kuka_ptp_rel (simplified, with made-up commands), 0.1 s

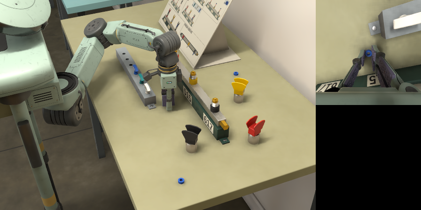R joints -58 104 67 122 -115 -101 -54, 587 -41 18, 0 0 -100, 27 96 0, 16. Torso joints 615. Base. Camera 170 -1153 921, 25 75 -61, 93 -35 -5

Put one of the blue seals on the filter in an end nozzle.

PTP_REL {A1 -0.03, A2 0.50, A3 -1.08, A4 -1.08, A5 -0.85, A6 -0.99, A7 0.53}
GRIP(12.7)
